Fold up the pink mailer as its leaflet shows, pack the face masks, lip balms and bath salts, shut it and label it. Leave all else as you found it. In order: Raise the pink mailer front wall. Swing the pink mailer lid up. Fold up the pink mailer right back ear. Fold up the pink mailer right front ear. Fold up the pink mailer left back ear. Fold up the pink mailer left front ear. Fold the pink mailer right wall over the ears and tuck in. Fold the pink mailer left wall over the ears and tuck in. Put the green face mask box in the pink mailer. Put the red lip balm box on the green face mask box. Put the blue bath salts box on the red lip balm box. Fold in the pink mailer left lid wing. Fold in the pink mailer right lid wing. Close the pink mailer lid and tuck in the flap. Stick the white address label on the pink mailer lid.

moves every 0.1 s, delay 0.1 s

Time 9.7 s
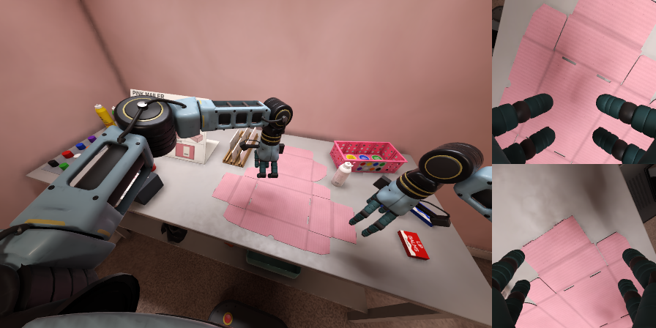C545 R588611307485599504423491436099t519442631i519558631m481558631r481442631e623569234 L515611346489599487485511598036t519526611i519474611m481474611r481526611e454546317 E517545

R488520526503480502500 L477526528497459502500
R488520527503480502500 L477526528497459501500
R489520526503480502500 L477526527497459501500
R489521526503480502500 L477526527498459501500
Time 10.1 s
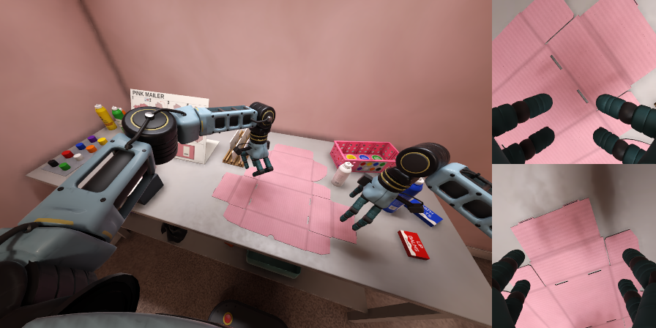C545 R585617315482598503439491421099t519442631i519558631m481558631r481442631e620572241 L509619355494598480444514582036t519526611i519474611m481474611r481526611e453552318 E517545

R489521526503480502500 L477526527498459501500
R489521526503480502500 L477526527499458500500
R490517522503484501500 L480521522500465500500
L486514514501477500500
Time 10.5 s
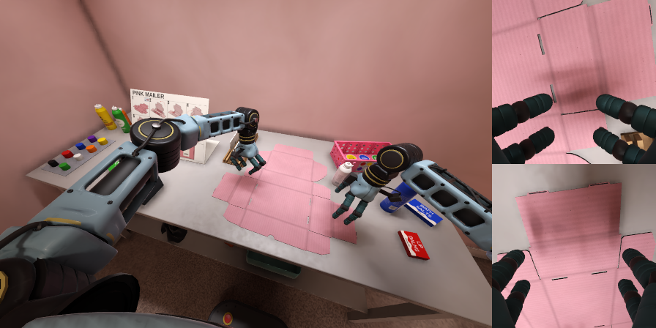C545 R582624323479598501458492410099t519442631i519558631m481558631r481442631e615575249 L502628364503597476415515550036t519526611i519474611m481474611r481526611e453558318 E517545

R496504506502495500500
L497501501501496500500
hold
hold
